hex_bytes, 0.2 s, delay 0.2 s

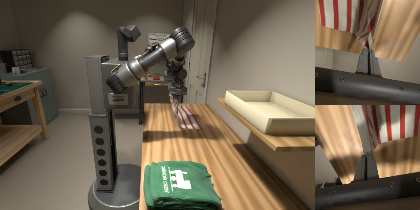R 138 392 1101, -4 100 -1, 100 4 5, 3. L 117 391 1519, -3 100 -7, -100 -4 -6, 3. Base. Camera 566, 1 34 94, 100 -2 0

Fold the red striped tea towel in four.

7FA75B8B38987FF7FFF6D7ED8A28B476B80D7F4FFF800800800
